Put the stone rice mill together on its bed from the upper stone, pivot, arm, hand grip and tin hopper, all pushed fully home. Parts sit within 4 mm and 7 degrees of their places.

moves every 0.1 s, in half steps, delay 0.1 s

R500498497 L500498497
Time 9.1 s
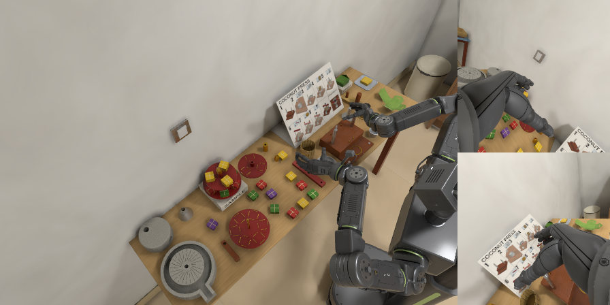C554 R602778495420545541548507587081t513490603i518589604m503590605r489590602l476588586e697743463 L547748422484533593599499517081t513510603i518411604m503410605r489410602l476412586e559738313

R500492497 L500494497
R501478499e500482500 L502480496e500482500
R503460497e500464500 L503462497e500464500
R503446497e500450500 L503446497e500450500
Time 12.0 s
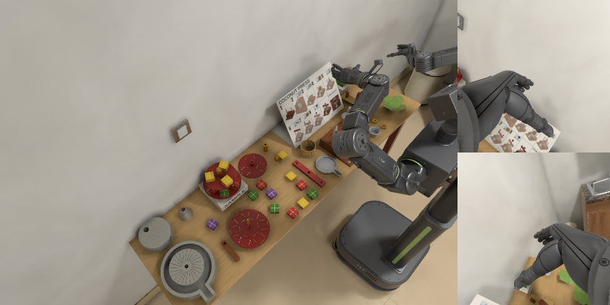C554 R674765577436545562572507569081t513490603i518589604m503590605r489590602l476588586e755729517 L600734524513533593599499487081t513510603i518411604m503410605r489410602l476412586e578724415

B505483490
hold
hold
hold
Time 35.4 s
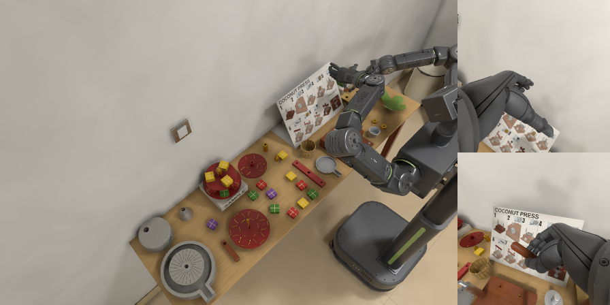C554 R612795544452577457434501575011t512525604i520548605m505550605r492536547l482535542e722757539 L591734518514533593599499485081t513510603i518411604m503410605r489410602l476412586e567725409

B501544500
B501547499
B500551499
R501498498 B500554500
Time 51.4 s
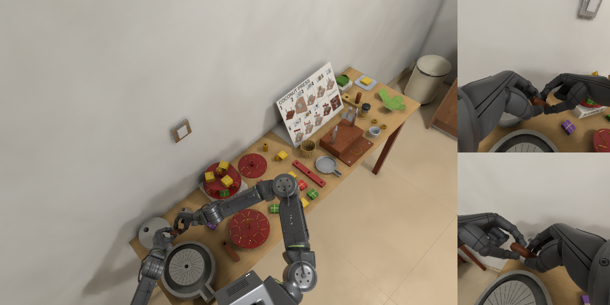C554 R411810377444567451435500576012t512525604i520548606m506549605r492536547l482535542e523766395 L407806373548570553570506428010t513475604i520452606m505453605r492467552l482467547e377805265

Lt501491498r500500498
Li499506498r500500498l501499498
L500498496500498500500r500500498
hold
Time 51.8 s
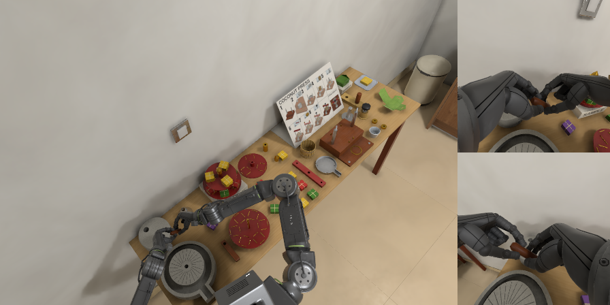C554 R411810377444567451435500576012t512525604i520548606m506549605r492536547l482535542e523766395 L406806373548570553570506429009t513475604i520453606m506453605r492467550l483466544e377805265

Lm499504499r500499498l500499499
Li499507498
Lt501490497l499499499
Lr499499499
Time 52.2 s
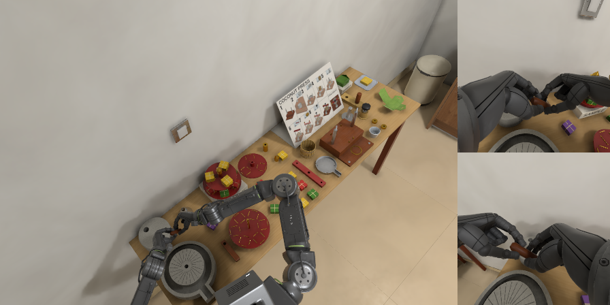C554 R411810377444567451435500576012t512525604i520548606m506549605r492536547l482535542e523766395 L406806372548570553570506429009t513474604i521453606m505453605r492466548l482465543e377805265

hold
hold
Rt500507498i500497499m500497499
Rt499500500i500499500m500499500
Rt500499500i500501500m500501500 Li498507497r500499499
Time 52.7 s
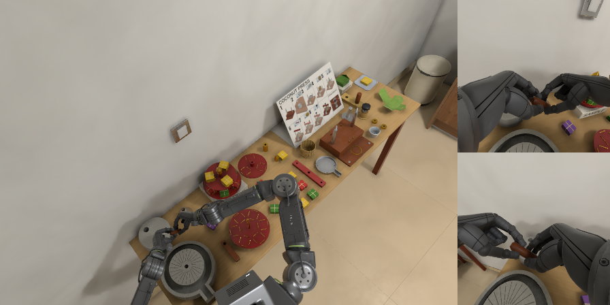C554 R411810377444567451435500576013t512524605i520548606m506550605r492536547l482535542e523766395 L406806372548570553570506429009t513474604i521453606m505453605r491465547l481465543e377805265

Rt500499500i499502500m500502500
Rt500499500i500503500m500503500 Lt501489497i498507497
Rt500498500i500503500m500503500
Rt500493500i500511500m500509500r500500502l500498502
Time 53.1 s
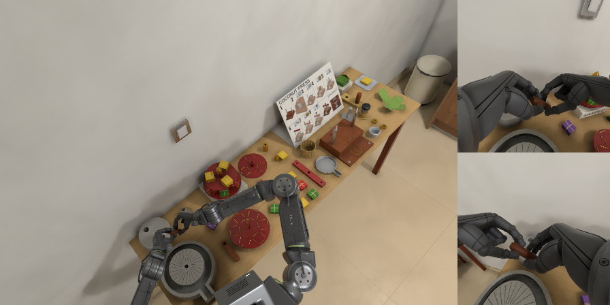C554 R411810377444567451435500576018t512522605i520551606m506553605r492536547l482535542e523766395 L406806372548570553570506429009t513474604i521453606m505453605r491464547l481465543e377805265

Rt501491500i500512500m500510500r500499503l500498504
Rt501494500i500509499r500498506l500499503 Li498508497
Rt501499500r500499503l501500505
Rm500502500 Lt501488497
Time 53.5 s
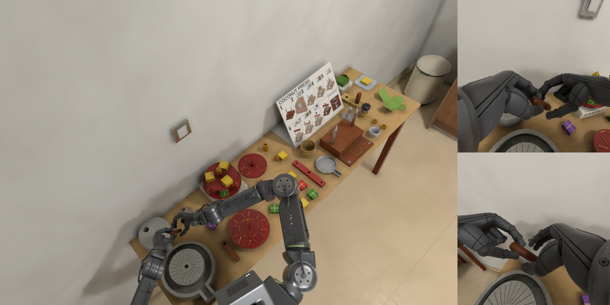C554 R411810377444567451435500576035t513515605i520562605m506562605r492534552l482533547e523766395 L406806372548570553570506429009t513474604i521453606m505453605r491464547l481465543e377805265

Rt500501500r500500502
hold
Rl500500501
Rr500500502
R503498499
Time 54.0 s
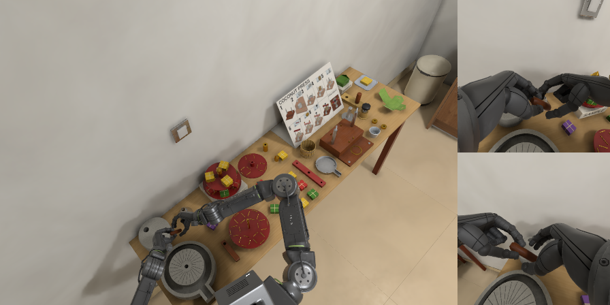C554 R411810377444567451435500576035t513516605i520563605m506563605r492534554l482533550e523766395 L406806372548570553570506429008t512474605i521453606m505453605r491464547l481465543e377805265

R506494501
R512486507
R518478512
R528472520 L502502496497500501500t503488496i497509496
R538474523504498497500 L504510493492500507500
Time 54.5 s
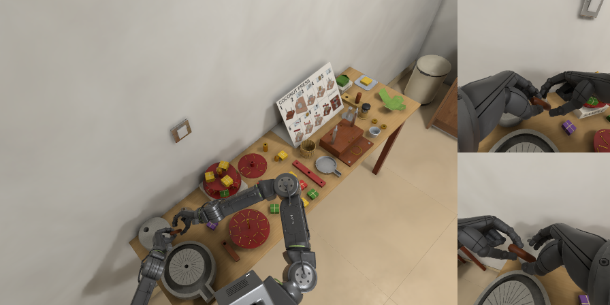C554 R413808379443567451435500576035t513516605i520563605m506563605r492534555l482533550e527763394 L406806372548570553570506429008t512474605i521453606m505453605r491464547l481465543e377805265

R549484522505496496500 L508524486483500514500
R564506521508494490500 L513542477473498524500
R578530520511492488500e555486491 L517560468460498535500e495470525
R584546514515490485500e557494492 L521572461452498542500t501492498i499507498m501502499e491444536
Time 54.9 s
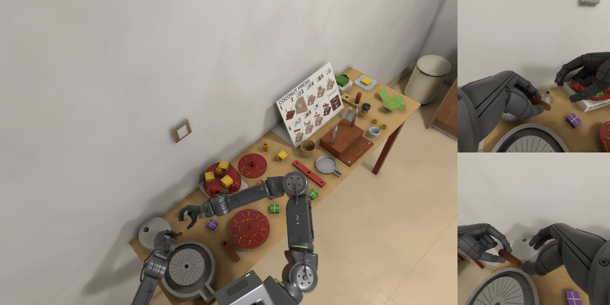C554 R422807384447570452433500574035t513516605i520563605m506563605r492534555l482533550e536760393 L407812369540580545570505429009t513474604i520453605m505453605r491464547l481465543e377802267

R581554510515490485500e556514494 L522578455448498545500t501491497e492422544
R567548507512490486500e548526496 L524574452449498543500t501490497i499508497e494396552
R550536505508492489500 L524564447454498539500t502489497m500504499e502370558
R531522501507496492500 L519550444462496532500t502488496i498509496e509370550
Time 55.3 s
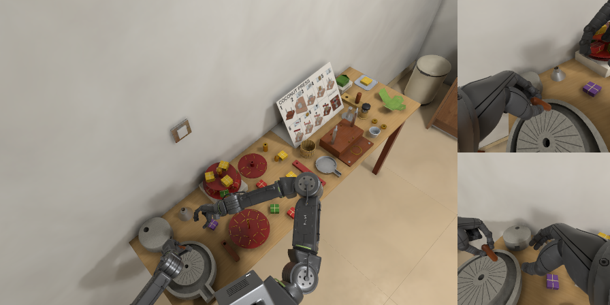C554 R436816386456578456429499570035t513516605i520563605m506563605r492534555l482533550e546763392 L411827361516597517570501429009t513474604i520453606m506453605r491464547l481465543e376785276

L514538446471496523500m499504498e515394540
L511526456481498514500e513428526
L506516472489500508500e513456518
L504510484e505478507
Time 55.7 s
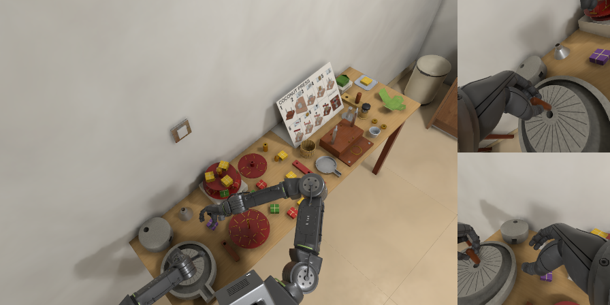C554 R439818387458580457428500569035t513516605i520563605m506563605r492534555l482533550e547763392 L413834352501600502572500430008t513474604i521454605m505453605r491464547l481465543e378770281

hold
hold
hold
hold
hold
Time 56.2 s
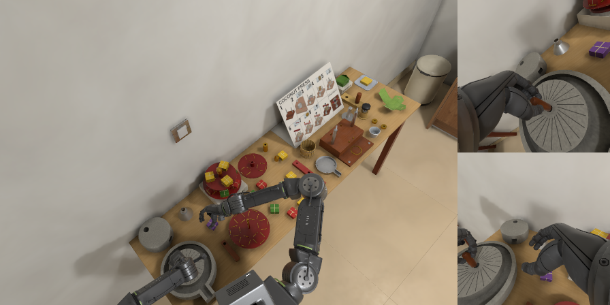C554 R439818387458580457428500569035t513516605i520563605m506563605r492534555l482533550e547763392 L413834351501600500571500430008t513474604i521454605m505453605r491464547l481465543e378769282

hold
R500498496
hold
hold
R499500497
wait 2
L497500496502500501500
L495502497503500504500e502494501
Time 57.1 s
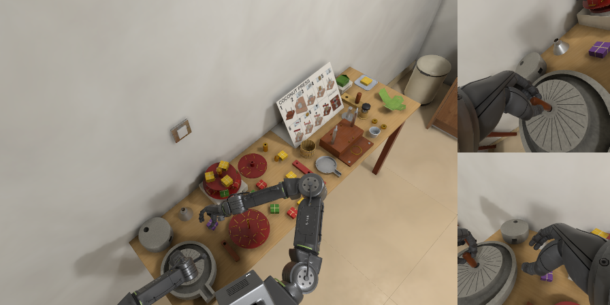C554 R439818386458580457428500569035t513516605i520563605m506563605r492534555l482533550e547763392 L413835351501600500571500430008t513474604i521454605m505453605r491464547l481465543e378769282

L493506496504500505500e502488501
L496508495e504488505
L497510496e504488505
L499512497e505488507
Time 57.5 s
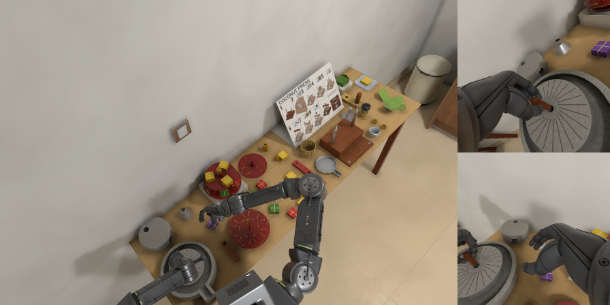C554 R439818386458580457428500569035t513516605i520563605m506563605r492534555l482533550e547763392 L412836351499600502571503430008t513474604i521454605m505453605r491464547l481465543e379767282

L499512497e505490507
L501512498e508488511
L501512498e505486507
L501512498e505486507
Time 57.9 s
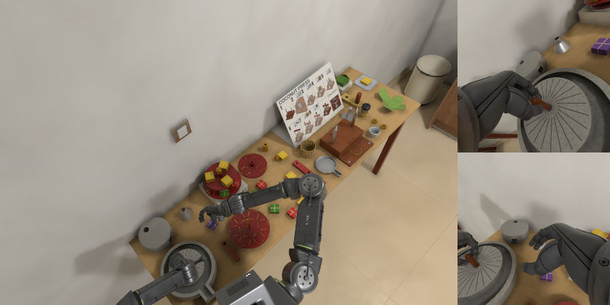C554 R439818386458580457428500569035t513516605i520563605m506563605r492534555l482533550e547763392 L412838351499600502571503430008t513474604i521454605m505453605r491464547l481465543e380765284

L501512498e505488507
L501510498e508490511
L501510498e503494506
L500512496e503500506
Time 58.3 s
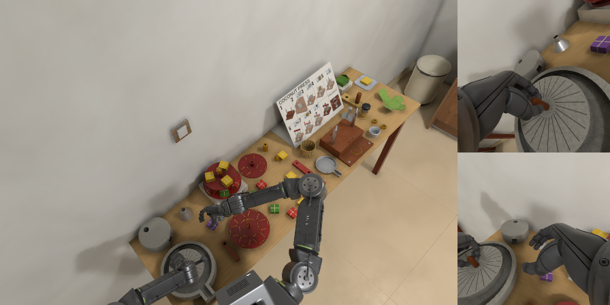C554 R439818386458580457428500569035t513516605i520563605m506563605r492534555l482533550e547763392 L412841351499600502571503430008t513474604i521454605m505453605r491464547l481465543e381763285

L499512497
L499512497
L501512498
L501512498
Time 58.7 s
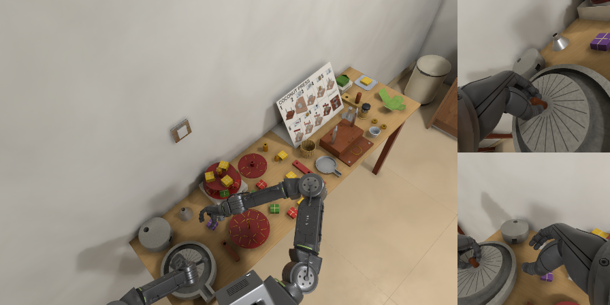C554 R439818386458580457428500569035t513516605i520563605m506563605r492534555l482533550e547763392 L412843351498600502571503430008t513474604i521454605m505453605r491464547l481465543e381764286

L501512498
L499512497
L500510496
L499498497
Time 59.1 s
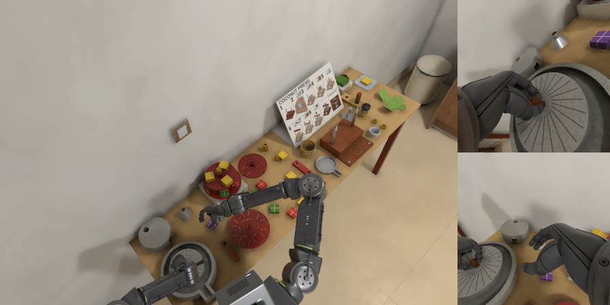C554 R439818386458580457428500569035t513516605i520563605m506563605r492534555l482533550e547763392 L412845351498600503571503430008t513474604i521454605m505454605r491464547l481465543e381765287

hold
hold
hold
L502498496
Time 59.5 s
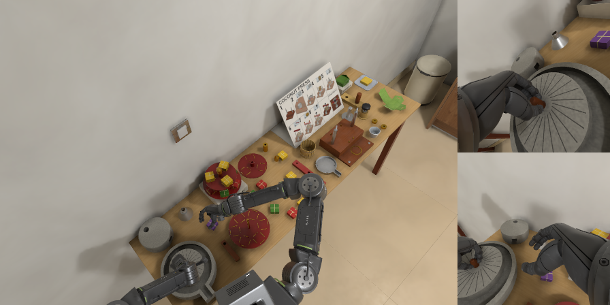C554 R439818387458580457428500569035t513516605i520563605m506563605r492534555l482533550e547763392 L412845351499600502571503430008t513474604i521454605m505454605r491464547l481465543e381765286

hold
R496500498t500496500i500504500m500504500 Lt501492498i498506498m500502499
R488502500500502500500t500491500i500510500m500509500 Lt500498500i500501500m500501500
R477504505500504500500t500486500i500514500m500514500 Lt500501500i500499500m500499500
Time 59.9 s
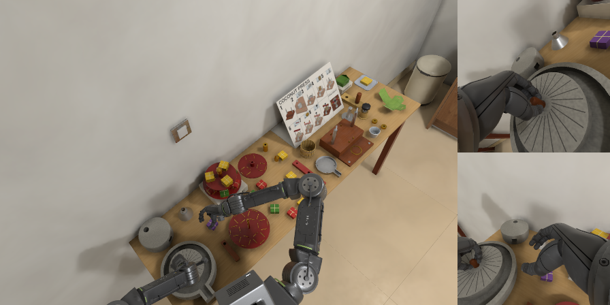C554 R438818387458580457428500570043t513512605i520567605m506568605r492534555l482533550e546763392 L412844351498600502571503430010t513475604i521453606m505453605r491464547l481465543e381765286

R456510514501506498500t500483500i500516500m500516500 L499498497t500501500i500499500m500499500
R436514522501508498500t500482499i500514500m499517500 L499494497t500502500i500498500m500498500
R414520528503512499500i500509500 L499488497t500502500i500498500m500497500
R402524533503514499500i500505499e392510509 L500476496t500506500i500491500m500490500r500500501l500500501
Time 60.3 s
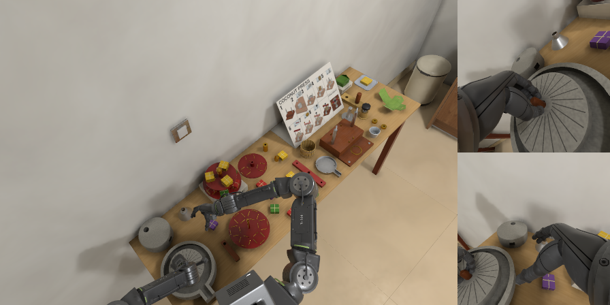C554 R428821391457581459431500573081t513491604i520586605m505587606r492534555l482533550e535764394 L412844351498600502571503430014t513477604i521451606m505451605r491464547l481465543e381765286

R397524535504516497500i500503499 L502462496t500511500i500485500m500485500r500502505l501502504
R395524534504516497500 L499450497t500516500i499482500m500482500r500501504l500501503e508450490
R398530533503514499500 L496438500501500498500t500518500i499481500m500482500r500502503l501502504e510436485
R405538532503514499500 L485434503505500496500t500518501i499482500m500482500r500500504l500500502e504442472
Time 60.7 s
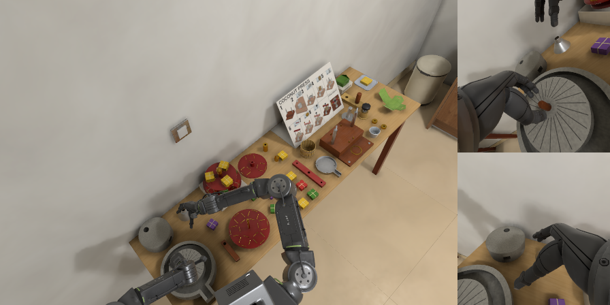C554 R409826397455582464438501578081t513490603i520588605m505589605r492534555l482533550e514766394 L412836351499600503571503430050t513493605i520431606m505431606r491466551l481466546e382757284

R413552530503514499500 L465440513507502492500t500517499i500483500m500482500e485476453
R424562527503512499500 L442454523511504488500t500511498i500486498m500485499l500500501
R438566521503510499500 L415472533516506484500r500500502
R455560516 L398488540519506478500m500496500l501500501
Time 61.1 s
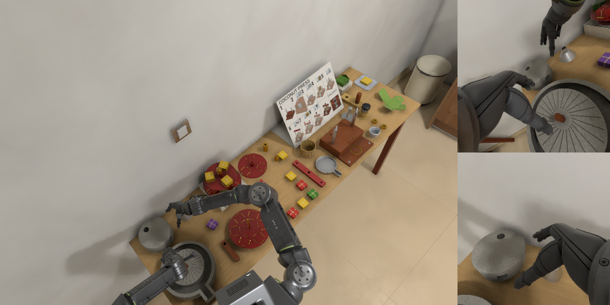C554 R394836403454583468444501583081t513490603i520588605m505589605r492534555l482533550e498774390 L403827355506599508570502429081t513510603i520412604m505411605r491466555l481467548e379755274

R470546509502506501500 L389498544521506478500
R483532506502504501500 L386502545521506478500l500500501e480534462
L385504547522506476500
L385506547522506476500
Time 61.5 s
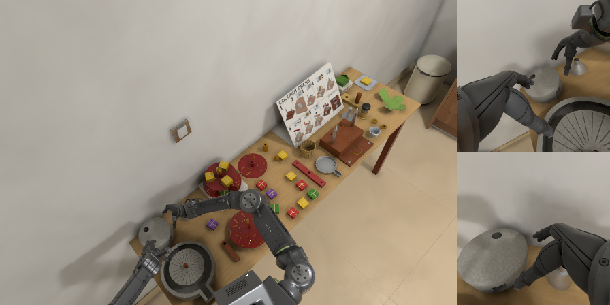C554 R390843404453583469445500584081t513490603i520588605m505589605r492534555l482533550e493779388 L383827363522596519567500426081t512510603i520411604m505410605r491466555l482467549e374761267

R501500498 L388510546521504478500
L392520543520504479500
L403536540520504481500
L415554535518502485500
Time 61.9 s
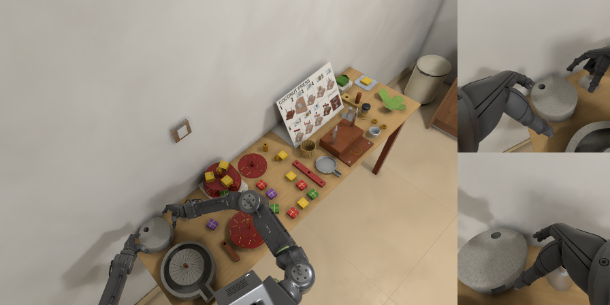C554 R389844405453583469446500584081t513490603i520588605m505589605r492534555l482533550e492780388 L364830372536589529564499423081t512510603i520411604m505410605r491466555l481467549e373771269

R504498497 L432566529514502487500
L450568520510502490500
L468556512507500492500
L483540506505500496500
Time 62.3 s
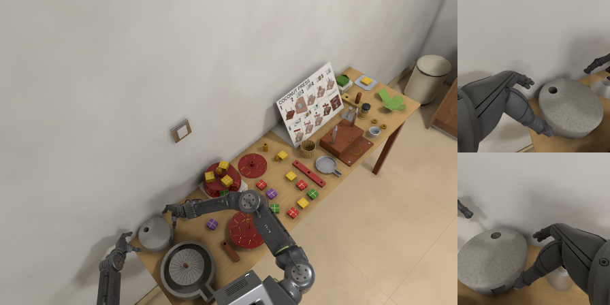C554 R389844405453583470446500584081t513490603i520588605m505589605r492534555l482533550e493780388 L353841377543583535563500422081t512510603i520411604m505410605r491466555l481467549e376787275

hold
hold
hold
hold
hold
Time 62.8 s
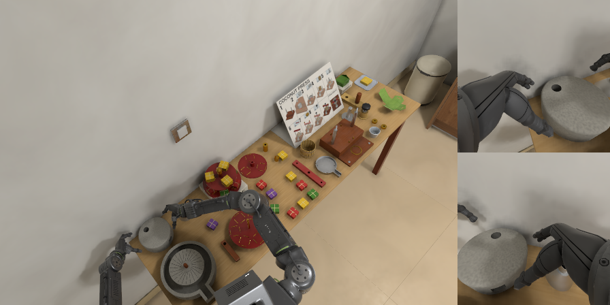C554 R390843405453583469446500584081t513490603i520588605m505589605r492534555l482533550e493779388 L352844377544583535563500422081t512510603i520411604m505410605r491466555l481467549e377790276

hold
R505498498 L505498498
hold
hold
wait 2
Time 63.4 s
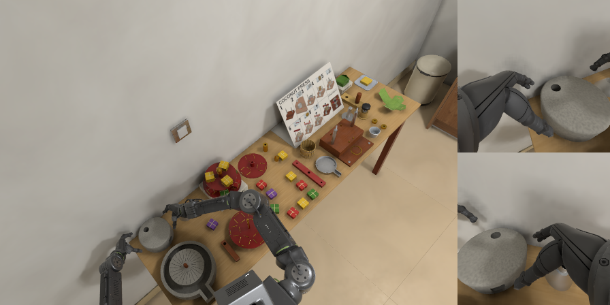C554 R390843405453583469446500584081t513490603i520588605m505589605r492534555l482533550e493779388 L352844377544583535563500422081t512510603i520411604m505410605r491466555l481467549e377790276

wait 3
R502506496 L504504500
R500514496 L506514501
R497530494 L510528503
R492542493e478528486 L512540507
R490552490e471534482 L515548510
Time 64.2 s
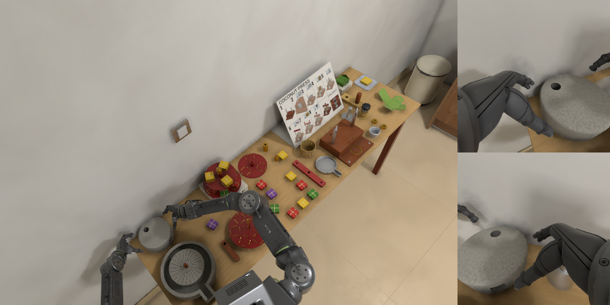C554 R389847404453583469445500584081t513490603i520588605m505589605r492534555l482533550e491783387 L353847378544583535563500422081t512510603i520411604m505410605r491466555l481467549e378793278

R486552488e469536478 L517552511
R484546484 L520546513
R481534485 L524536515
R481520485 L525522516
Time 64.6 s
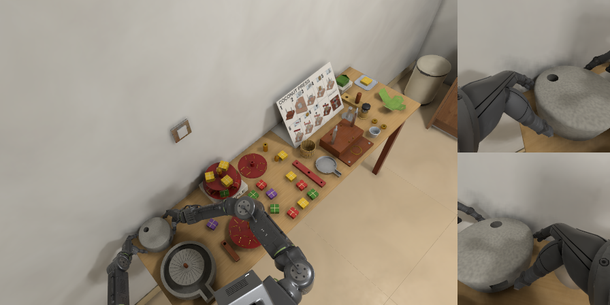C554 R386856402453583469446500584081t513490603i520589604m505589605r492534555l482533550e486788383 L356856380544583535563500422081t512510603i520411604m505410605r491466555l481467549e381799281

R479510480502500501500 L525508516
R480504478 L526502514i501503502
R482500479 L526500514i502506503
R485500478t504503501i505495502e484516487 L523500513t505497502i504509504
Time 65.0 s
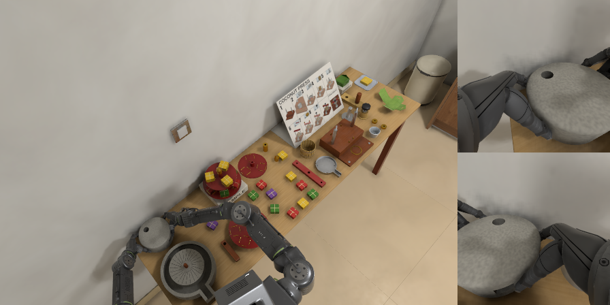C554 R383858401453583471447500585081t508487602i515593602m505589605r492534555l482533550e483790381 L358858383543583536564500423081t508513602i516404601m505410605r491466555l481467549e382799283

R486500479t507504502i507494503e488518489 L524500511t507496502i506510504
Rt509506503i508493503 Lt509495503i507511505
Rt511506503i509492503 Lt511493503i507513505m501501500
Rt513508504i509490504m501500500 Lt512492504i508515506m502501500
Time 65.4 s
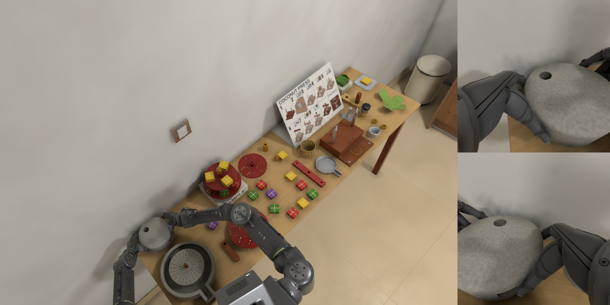C554 R382858401453583471447500585081t505485601i514594602m504590605r492534555l482533550e483792381 L358858383543583536564500423081t506515601i515404601m504410605r491466555l481467549e382799283

Rt514510504i510489504 L523500508t513491504i508516506m502501500
Rt515511505i510488505 Lt514489505i508517506
Rt516512505i510486505 Lt515488505i509518506
R487498477t517513505i510485505 L526500510t516487505i509519506
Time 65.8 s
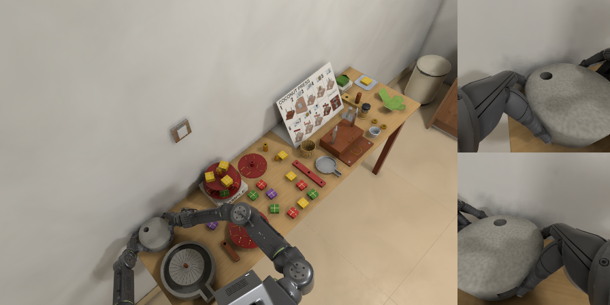C554 R382858401453583471447500585081t506485601i516595602m505590605r492534555l482533550e483792381 L358858383543583536564500424081t507516601i516405602m505410605r491466555l481467549e382799283

Rt518514505i510484506 L528498511t517486505i508520506
R486498476t519515505i510483506 Lt517485505i507521506
Rt520517505i510481506 Lt518484505i507522506
Rt521518506i509481506 L530498512t519483505i508523507
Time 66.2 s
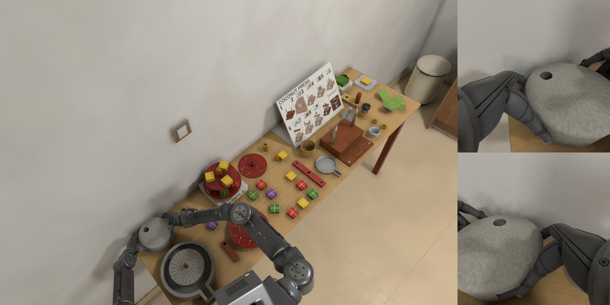C554 R382858402453583471447500585081t507483600i517594602m505590605r492534555l482533550e483792381 L358858383543583536564500424081t508515601i516405602m506410605r491466555l481467549e382799283

R485496473t522520506i509480506 L530496512t520482505i508525507m500501500
R488490473t523522506i509479506 L530492512t521481505i508526507
R488484473t524524506i509478506 L528484511t522480505i508527507m500502500
R488472473t524525506i509477506 L530472512t523479505
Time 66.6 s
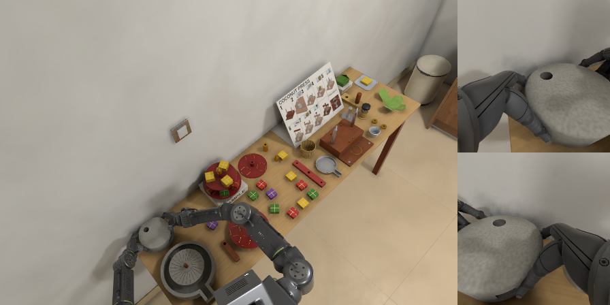C554 R382858402453583471447500585081t507483600i517594602m505590605r492534555l482533550e484792381 L358858383543583536564500424081t508515601i516406602m505411605r491466555l481467549e381798283

R488458473t526526506i509476506 L530458512t524477505i509526507
R489440474t528527506i509475506 L530442512t525476505i510526506
R489424474t530528505i509474506 L531426510t526475505m500499500
R493414471t531528505i509473506 L535418508t526474505i510525506
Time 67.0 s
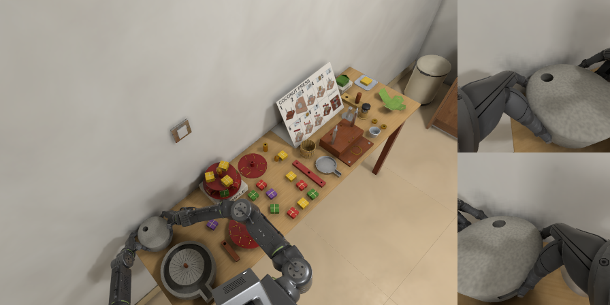C554 R382853402454584471447500585081t506485600i517593603m505590605r492534555l482533550e486788383 L357852383543583536565499424081t508515601i516408603m505412605r491466555l481467549e379794281

R493410471t531529505i509472506 L535412508t527473505i511526506
R499412465499496502500t531530504 L541414500502504501500t527472505m500499500
R507416458499494502500t532531504i509471506 L550416491502502501500i511527506
R520422447498490504500i510471506 L563422477503498499500t527471504
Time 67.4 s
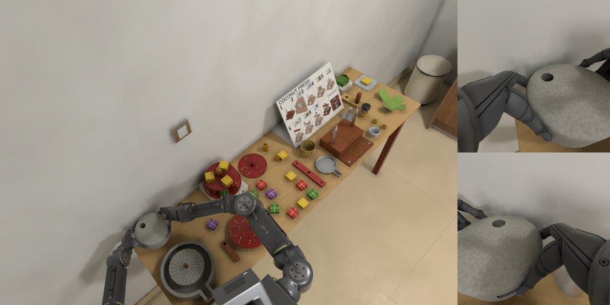C554 R384840400454584470446500584081t507485601i518593602m505590605r492534555l482533550e490781386 L359840381542583536565500424081t509515601i517408603m505411605r491466555l481467549e376785276

R530424437498490504500t532531503 L576428466501496498500i511528506
R539434428498488504500t532531503i509470506 L586436456501496498500t527470504
R544440424499486502500t532532503 L590442452503494499500t527469504i511529506
R545450422499484502500 L592452448503494499500t527468503
